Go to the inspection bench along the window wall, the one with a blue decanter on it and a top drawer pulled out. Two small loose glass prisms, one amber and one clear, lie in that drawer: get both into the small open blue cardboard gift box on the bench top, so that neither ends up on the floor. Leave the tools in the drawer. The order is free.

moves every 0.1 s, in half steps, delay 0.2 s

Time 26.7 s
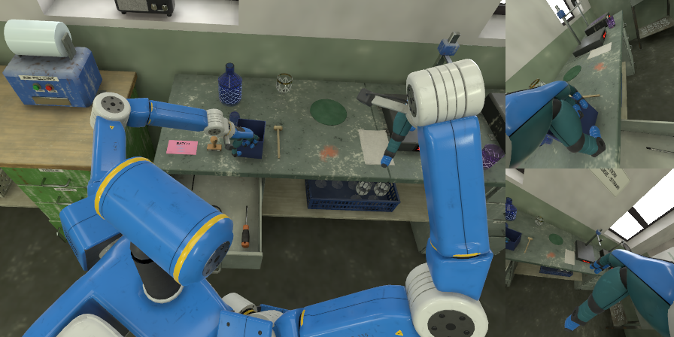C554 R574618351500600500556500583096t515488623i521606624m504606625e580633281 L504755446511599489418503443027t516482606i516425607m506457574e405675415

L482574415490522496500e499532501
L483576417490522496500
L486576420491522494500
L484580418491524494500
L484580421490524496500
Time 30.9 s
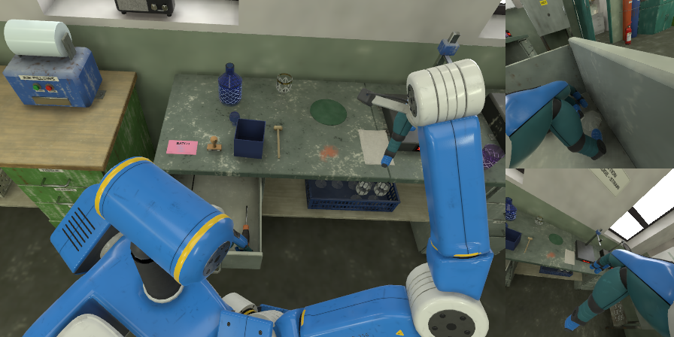C554 R574618351500600500556500583096t515488623i521606624m504606625e580633281 L499830374496590456400499508032t516486609i515421609m506457574e415735400

L500506497
L500506497
L499508499e508504500
L497508500e508504500
L497496500i500499501e499502499
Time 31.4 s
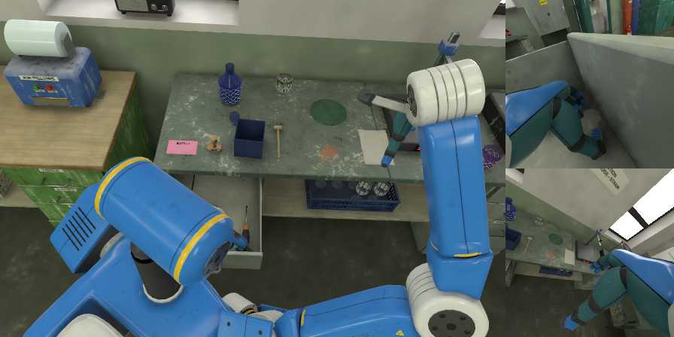C554 R574618351500600500556500583096t515488623i521606624m504606625e580633281 L500832374496590456400499508032t516486609i516421609m506457574e415736398

hold
hold
hold
hold
hold
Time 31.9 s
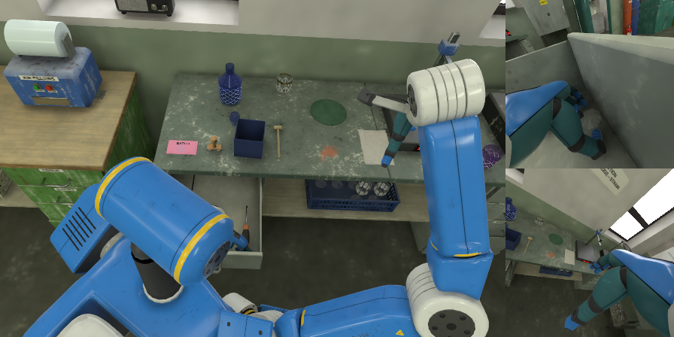C554 R574618351500600500556500583096t515488623i521606624m504606625e580633282 L500832374496590456400499508032t516486609i516420610m506457574e415736398

Lt501495498i501505498
hold
L499498499
Lt500495499i500505499
Li500505500
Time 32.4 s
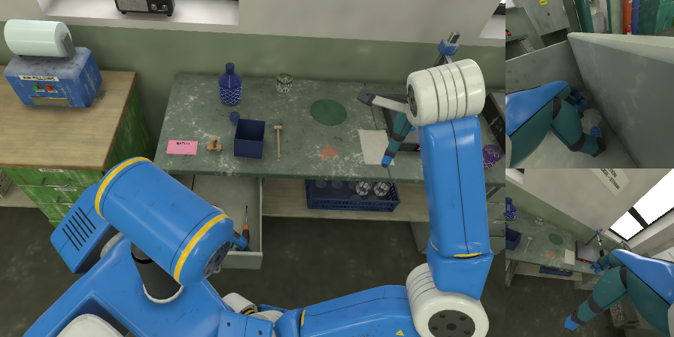C554 R574618351500600500556500583096t515488623i521606624m504606625e580633282 L499832374496590456400499508026t517482607i517425608m506457574e415736398

Li500505500
Lt500498500i500505500
L499498499t500501499i500502499
L499500499t500498499i501503498m500500498
Lt500495498i501504498m500500497
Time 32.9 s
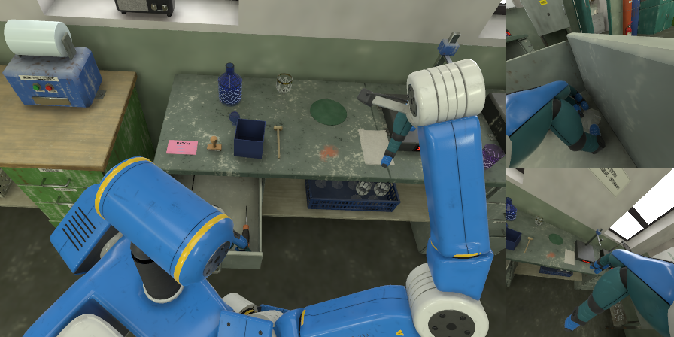C554 R574618351500600500556500583096t515488623i521606624m504606625e580633281 L500832374496590456400499508021t516479607i517430608m506457574e415736398

L499500499t500495499m500500497
Lt500494499i501506499m500500497
Lm500500497
L497502497t500494498m500500497
Lm500500497
hold
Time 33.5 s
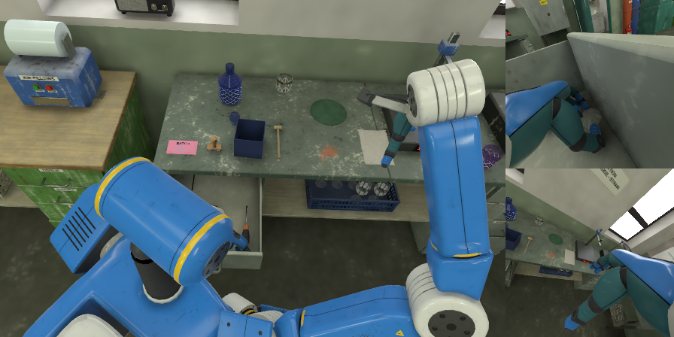C554 R574618351500600500556500583096t515488623i521606624m504606625e580633281 L500832374496590457400499508020t517478607i517430607m506456568e415736398

Lm500500497
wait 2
L497494500m500499498
L493486502
L482480513499500499500
L469474523497498494500
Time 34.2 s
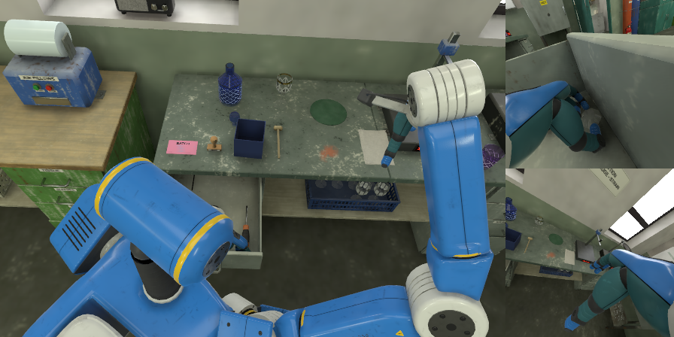C554 R574618351500600500556500583096t515488623i521606624m504606625e580633282 L499832374496590457400499508020t517478607i517430608m506456564e415736398

L461462540498496490500t499497498i500505498
L461450552503492491500t499499499i500504499
L477432561507486496500m500500502
L495418565513480501500e477418544
L507410568516476504500t499498499m500500502e497396555
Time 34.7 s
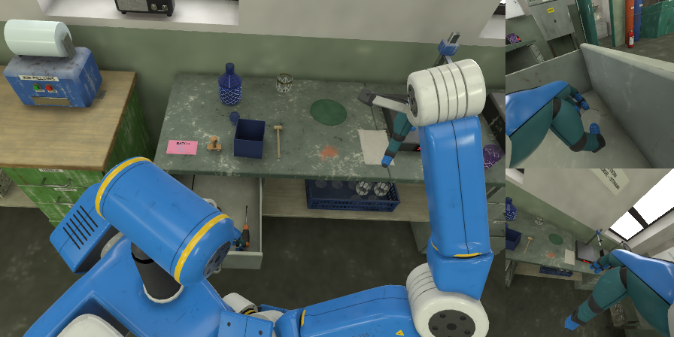C554 R574618351500600500556500583096t515488623i521606624m504606625e580633282 L493824382501590456400504505020t517478607i517430608m506455563e404732399

L510410568516476504500e512384556
L510412568514476505500t499497499i501505498m500500499e524380551
L510410568514478505500t499496499i501506498e516396535
L510412568514478508500t500496498m500500498e492430514
L510414568514476508500t500495498i501507497e479456502
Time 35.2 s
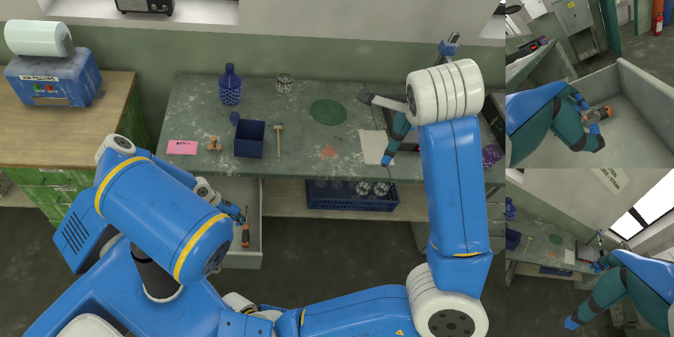C554 R574618351500600500556500583096t515488623i521606624m504606625e580633281 L494802401506595470401501484020t517478607i517430608m506455565e403701413

L510416573514476508500t500497498i501505498
L510416573513478507500t499499499i500504499
L511418575513478510500i501504499m500500502
L511418575513478510500
L511420578513478510500m500500502
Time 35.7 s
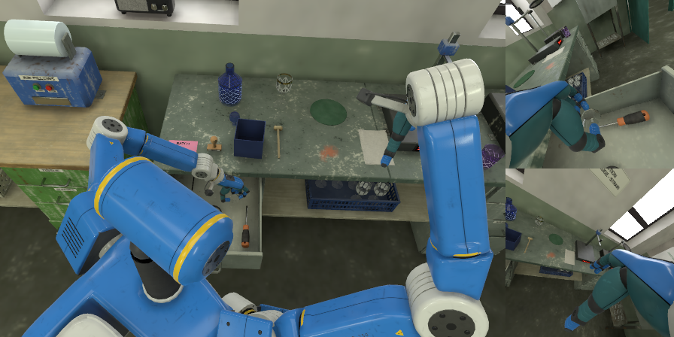C554 R574618351500600500556500583096t515488623i521606624m504606625e580633281 L496783418505598481406498467020t517478607i517430608m506455563e400693413

L511422578513480510500
L513422579512480511500
L511424580512480511500
L513426582512478511500e534464508
L513430585512478511500
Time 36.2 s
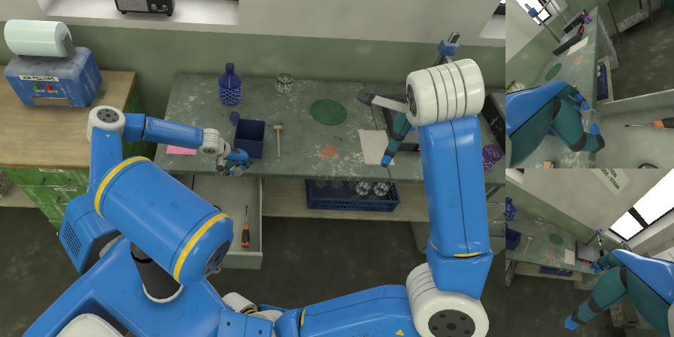C554 R574618351500600500556500583096t515488623i521606624m504606625e580633281 L499762441498600493415494448020t517478607i517430608m506456565e403682415

L514436589510480513500i500504498m500500501
L513444593510480513500
L513464599509478514500t500498499
L513486599509478514500t500497499i501505498m500500499
L511506589507482513500t500496499m500500498
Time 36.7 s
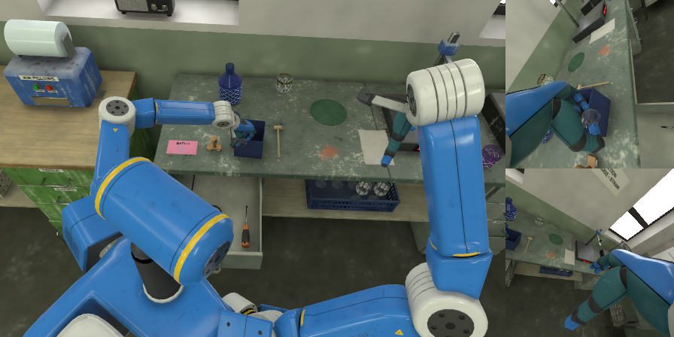C554 R574618351500600500556500583096t515488623i521606624m504606625e580633282 L501747464488599500426491433020t517478607i517430608m506456566e416677417

L510516573507486510500i501506498m500500497
L507518554506490508500t500495498
L505514535506492506500i501507498
L500506517
Lt499497498i501505498m500499499
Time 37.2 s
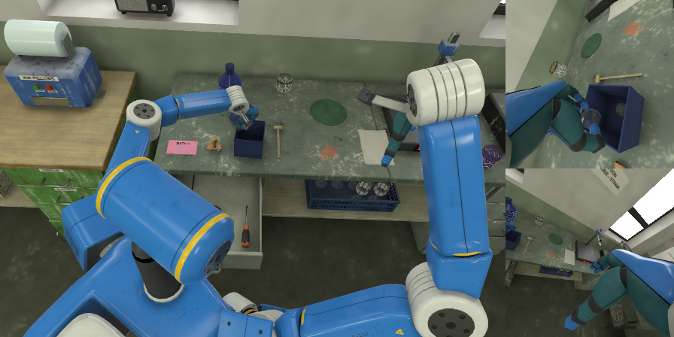C554 R574618351500600500556500583096t515488623i521606624m504606625e580633282 L504749483478598501437487423020t517478607i517430608m506455563e432682417

Lt499498499i501503499m500500501
Li501503498
L499498499m500501502
L501506499m500500502
L508518497e518508498
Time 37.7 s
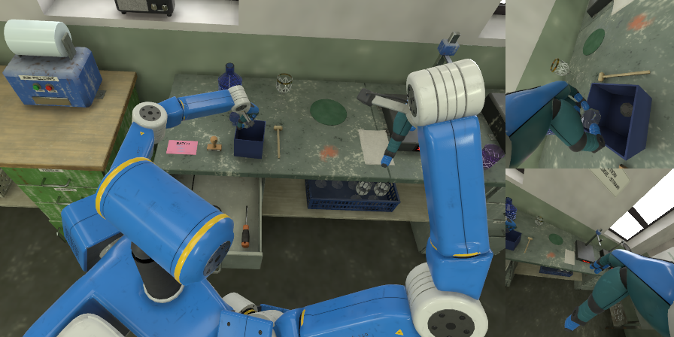C554 R574618351500600500556500583096t515488623i521606624m504606625e580633281 L504750485478597502438488422020t517478607i517430608m506456564e432683417

L511538497e525518497
L508554497
L501568499
L496572499
L493572499
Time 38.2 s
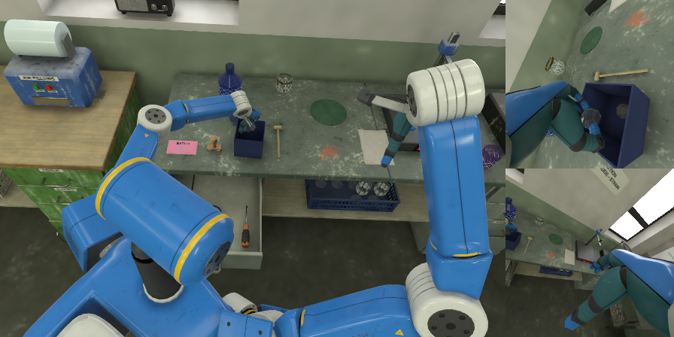C554 R574618351500600500556500583096t515488623i521606624m504606625e580633282 L506757485478597502438488422020t517478607i517430608m506455566e436686417

L490570499
L490564499
L491554497
L497538497
L497522497
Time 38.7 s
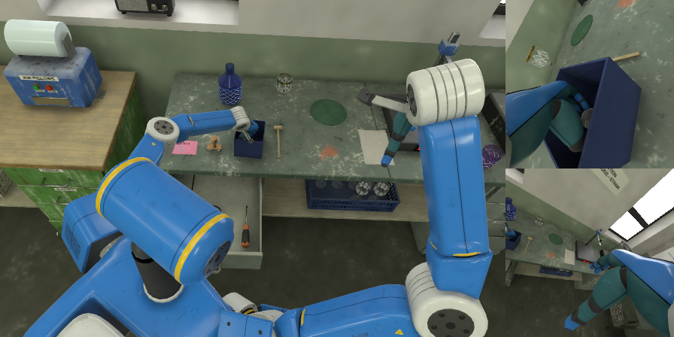C554 R574618351500600500556500583096t515488623i521606624m504606625e580633282 L504777485478597502438488422020t517478607i517430608m506455566e439699415

L499508499
hold
hold
hold
hold
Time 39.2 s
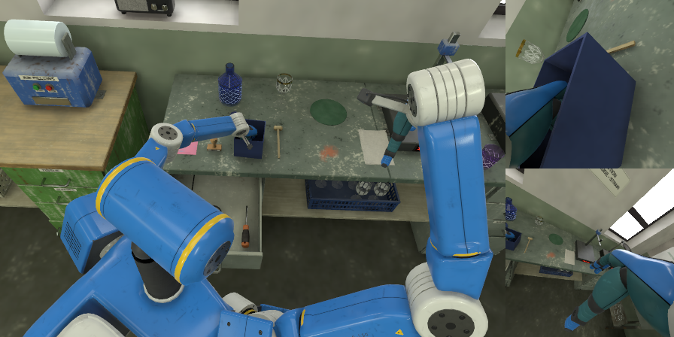C554 R574618351500600500556500583096t515488623i521606624m504606625e580633282 L504782485478598502438488422020t517478607i517430607m506455566e440701414

hold
L497496497
hold
hold
L499496496t500499500i500502500
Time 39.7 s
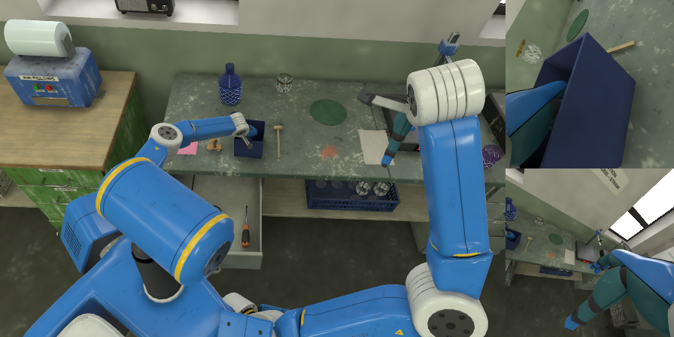C554 R574618351500600500556500583096t515488623i521606624m504606625e580633282 L504782485478597502438488422020t517478607i517430607m506455566e440701414

Lt499500500i500501500
Lt500502500i500498500
Lt499505500i500495499
Lt500504500
Li499497500m500501503
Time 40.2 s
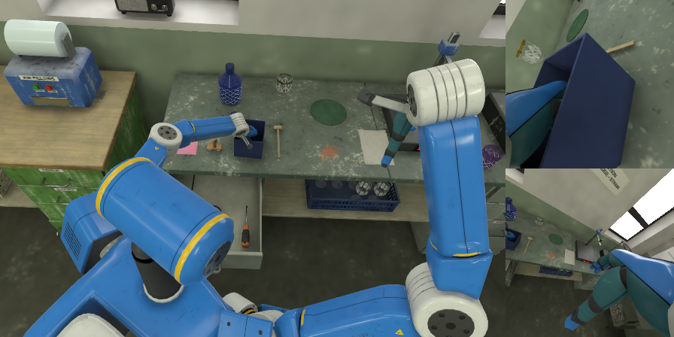C554 R574618351500600500556500583096t515488623i521606624m504606625e580633282 L504782485478597502438488422022t516479607i517429608m506455566e440701415

Lm500501505
Lm500500506
Lm500500505
hold
Lm500500502
